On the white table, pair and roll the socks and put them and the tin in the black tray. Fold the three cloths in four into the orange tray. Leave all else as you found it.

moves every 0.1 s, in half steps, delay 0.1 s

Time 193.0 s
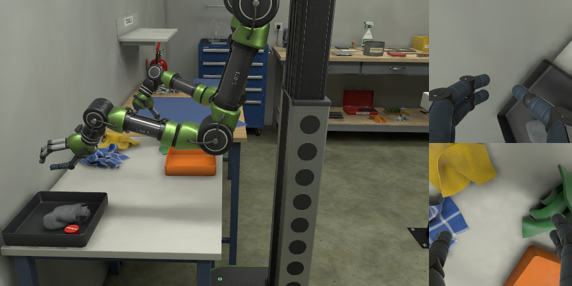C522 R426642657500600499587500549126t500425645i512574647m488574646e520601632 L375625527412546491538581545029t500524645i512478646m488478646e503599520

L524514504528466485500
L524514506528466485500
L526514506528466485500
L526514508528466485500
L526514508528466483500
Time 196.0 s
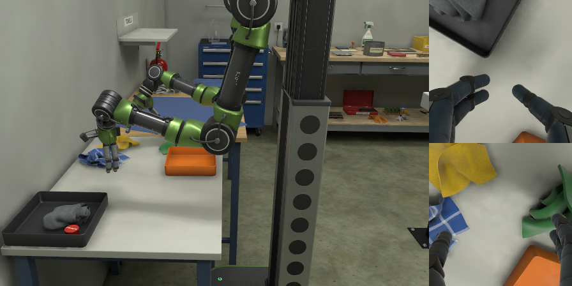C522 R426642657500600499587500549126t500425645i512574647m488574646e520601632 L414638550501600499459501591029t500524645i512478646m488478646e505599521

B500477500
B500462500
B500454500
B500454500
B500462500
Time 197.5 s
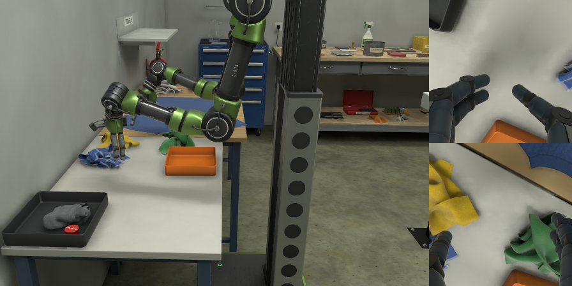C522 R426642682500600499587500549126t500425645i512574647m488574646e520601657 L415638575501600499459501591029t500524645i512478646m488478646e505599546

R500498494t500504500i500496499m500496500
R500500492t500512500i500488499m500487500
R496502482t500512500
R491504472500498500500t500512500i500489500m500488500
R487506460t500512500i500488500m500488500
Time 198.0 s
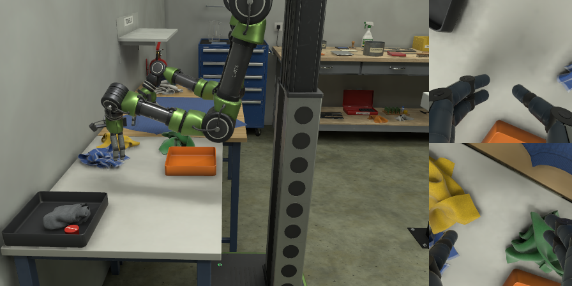C522 R426642680500600499587500549112t500435646i512564647m488563647e520601657 L415638574501600499459501591029t500524645i512478646m488478646e506599546

R485506454500498500500t500512500i500487500m500488500
R485506450500498500500t500511500i500488500m500488500
R485508452500496500500t500511500i500488500m500488500
R485508452t500512500i500488500m500488500
R483508452500496502500t500512500i500488500m500488500
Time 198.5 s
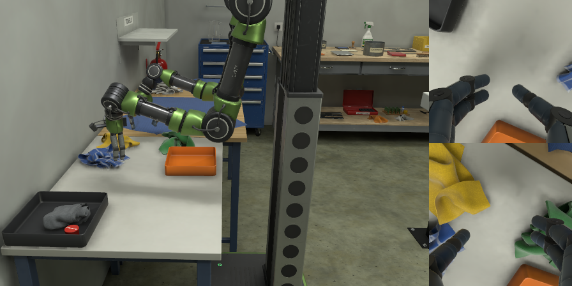C522 R422644671500600500586500551078t500451646i512547646m488546647e519601656 L415638574501600499459501591029t500524645i512478646m488478646e506599546

R485508450t500512500i500488500m500488500
R485506452t500512500i500488500m500488500
R485506452500498500500t500512500i500488500m500488500
R485506452i500492500m500493500
R483508452500496500500t500508498i500494499m500494499
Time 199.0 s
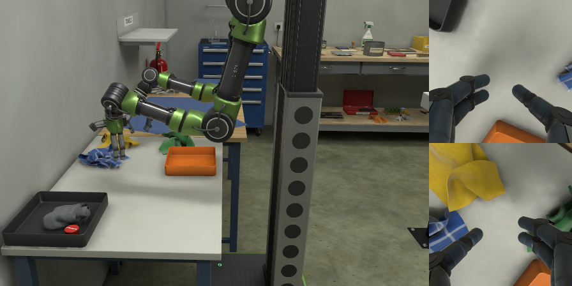C522 R419646661500600500585500552043t500469646i512530647m488529647e518601655 L415638574501600499459501591029t500524645i512478646m488478646e506599546

R483508452t500503500i500497500m500497500
R483508452t500506498i500496499m500496499
R485510452500498502500t500514495i500489497m500489497
R487514454t500502500i500499500m500499500
R487518456500498500500t500506499i500495499m500494499
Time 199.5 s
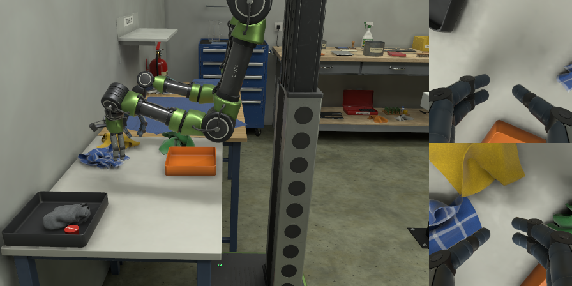C522 R414648650500600500584500554019t500483642i512519645m488519645e515601654 L415638574501600499459501591029t500524645i512478646m488478646e506599546

R487524458500498500500t500493503i500504502m500504502
R485526462500498500500
R487530464
R487530466500498500500
R491532470
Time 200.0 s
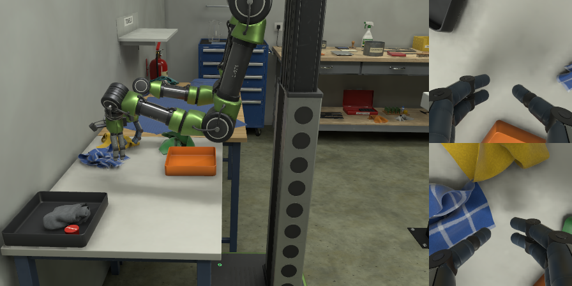C522 R412653642500600501584499555026t500478645i512522646m488521646e513601653 L415638574501600499459501591029t500524645i512478646m488478646e506599546

R494530478498498502500
R496530486
R500530494
R500530498
R502528500
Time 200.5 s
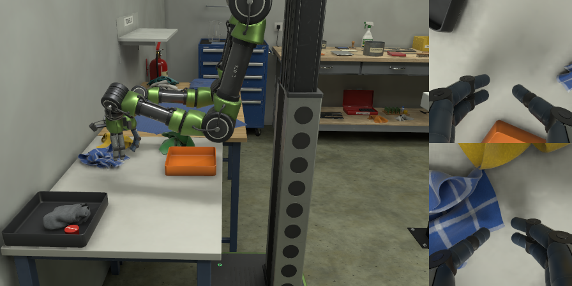C522 R410661638500600500583500556027t500477645i512522647m488522647e511600652 L415638574501600499459501591029t500524645i512478646m488478646e506599546

R502518500
R502510500
R502504500
hold
hold
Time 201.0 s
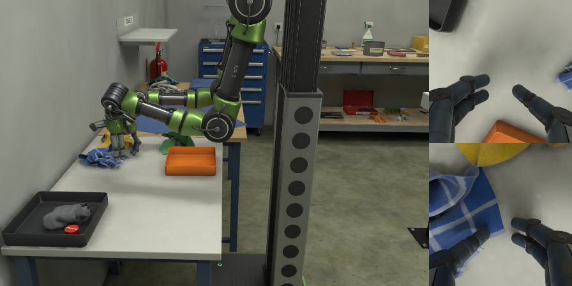C522 R410664638500600500583500556027t500477645i512522647m488522647e511600652 L415638574501600499459501591029t500524645i512478646m488478646e506599546

hold
R502500500
R502504500
R502508500
R502510500
R502510500
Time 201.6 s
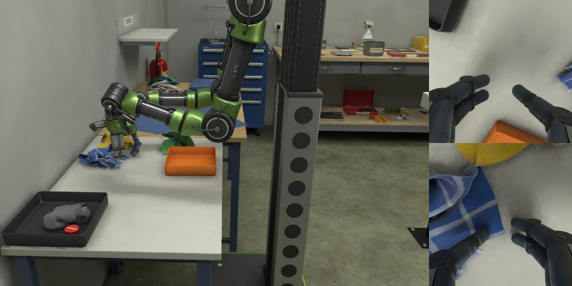C522 R410666638500600500583500556027t500477645i512522647m488522647e511600652 L415638574501600499459501591029t500524645i512478646m488478646e506599546

R500508500
R502506500
R502506500t500499501
Rt500498501
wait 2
Rt500503501i500495500m500495500
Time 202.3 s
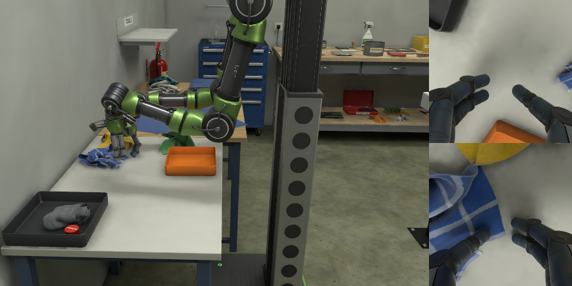C522 R410666637499600500583501556027t500478645i512522647m488522647e510600652 L415638574500600499459501591029t500524645i512478646m488478646e505599546

R502504500
Rt500504500i500495500m500495500
Rt500505500i500495500m500495500
R506504502502500498500t500505500i500495500m500495500
Ri500495500m500495500
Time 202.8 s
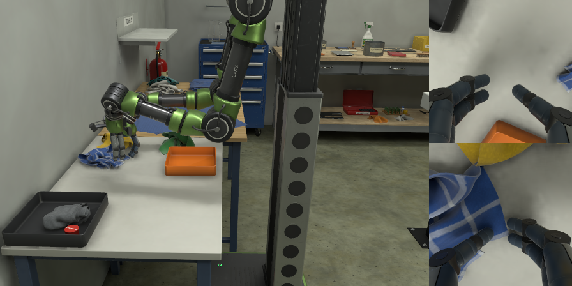C522 R409666637499600500583501556014t500484645i512516647m488515647e510600652 L415638574501600499459501591029t500524645i512478646m488478646e505599546

Rt500504500i500495500m500495500
Rt500504500i500495500m500495500
Ri500495500m500495500
R504504500t500503501i500495500m500495500
Rt500503501i500494500m500495500
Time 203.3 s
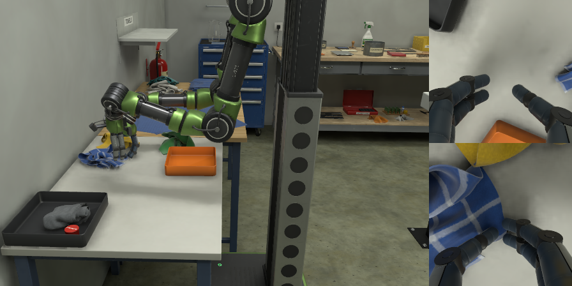C522 R410666638500600500583500556004t500489645i512510647m488509647e510600652 L415638574501600499459501591029t500524645i512478646m488478646e506599546

Rt500504501m500495500
Rt500505500i500493499m500494500
Rt500500499i500491499m500494500
R504506500
Rt500510496i500490496m500493496
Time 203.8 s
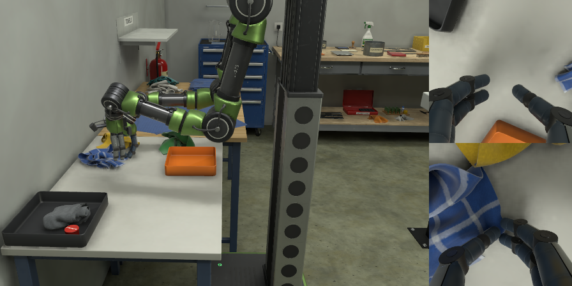C522 R410666638500600500583500556000t500490646i512507649m488503648e510600652 L415638574500600499459501591029t500524645i512478646m488478646e505599546

R502504500t500519492i500486492m500488493
Rt500525487i500482489m500484490
Rt500522488i500482490
Rt500520489m500483491
hold
R504504500
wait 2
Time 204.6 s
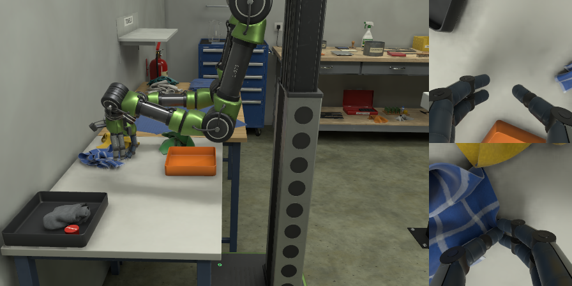C522 R410666637500600501583500556000t500495644i512504647m488503647e510600652 L415638574501600499459501591029t500524645i512478646m488478646e506599546

R504506500
hold
R504504502
hold
hold
R504506500
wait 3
R504502500
R504496502
R504484504500498500500
R506474508500496500500
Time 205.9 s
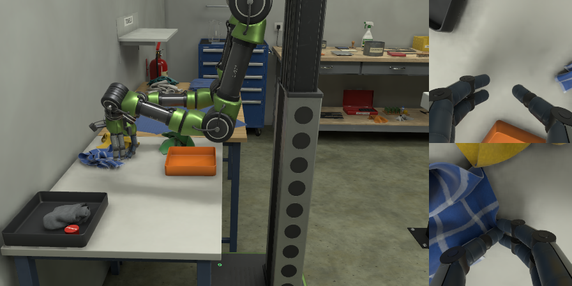C522 R410665638500600500583500556000t500495644i512504647m488503647e510600652 L415638574501600499459501591029t500524645i512478646m488478646e505599546

R512470518500488500500
R518474526498482500500
R523480534498476500500
R523482540500474500500
R525484542500472498500
